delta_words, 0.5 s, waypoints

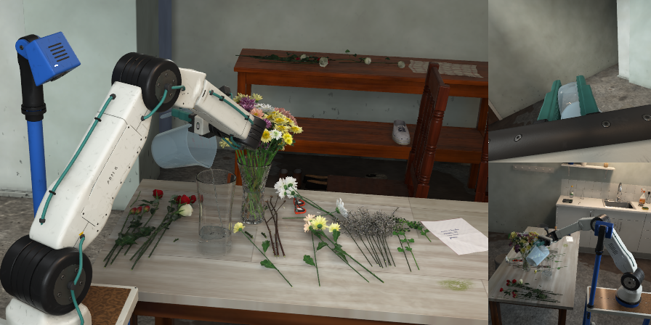R -152 624 1938, -82 -3 57, 57 0 82, 22. Camera 1000, 1 37 93, 100 -3 0

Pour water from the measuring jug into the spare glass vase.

R left 34 down 26 away 24 tipnear 9 tipright 13 close 22
